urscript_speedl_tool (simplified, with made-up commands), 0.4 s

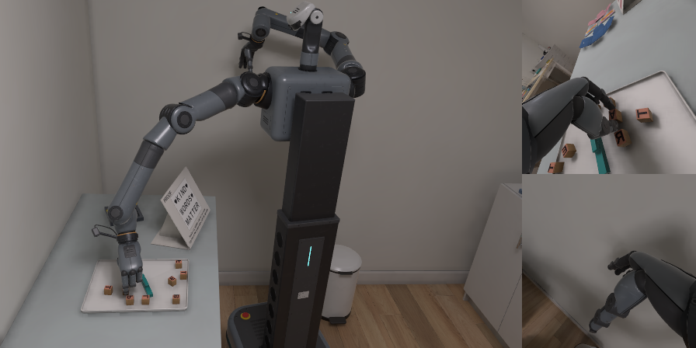R -30 408 1979, 0 100 0, -32 0 95, 96, tips 17 -13 122, 29 106 123, 6 107 125, -18 107 121. L -337 923 1082, 0 100 0, -43 0 90, 7, tips 16 -30 123, 25 -62 125, 6 -44 68, -13 -41 60. Base. Camera 959, 4 42 91, 100 -8 0

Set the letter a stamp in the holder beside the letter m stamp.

right: speedl(in_tool([0.000, 0.000, 0.000, 0.00, 0.00, 0.00]), a=5)
right: rq_move(0)
right: set_thumb([0.000, 0.000, 0.000])
right: set_index([0.000, 0.000, 0.000])
right: set_middle([0.000, 0.000, 0.000])
right: set_ring([0.000, 0.000, 0.000])
left: speedl(in_tool([-0.016, 0.070, -0.109, -0.02, 0.00, -0.26]), a=5)
left: rq_move(255)
left: set_thumb([0.000, 0.000, 0.000])
left: set_index([0.000, 0.000, 0.000])
left: set_middle([0.000, 0.000, -0.006])
left: set_ring([0.000, -0.003, -0.004])
set_base([0.000, 0.000, 0.000])
